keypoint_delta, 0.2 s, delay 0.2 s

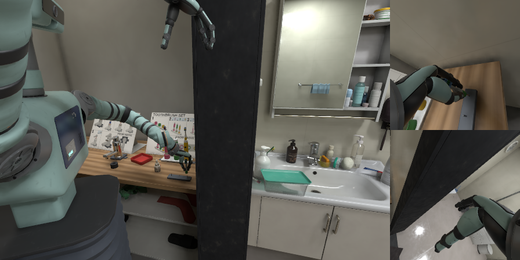R -16 -53 452, 0 100 0, 96 1 28, 81, tips 13 -10 103, 18 89 104, 3 90 105. L -58 488 873, 5 99 -9, -87 0 -49, 5, tips 12 -29 104, 20 -46 106, 5 -48 105. Base. Camera 1406, -1 30 95, 100 3 0

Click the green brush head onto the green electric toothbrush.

R500500500 L456431532505500503496500497t502488496i499507497m500506497 B500500500
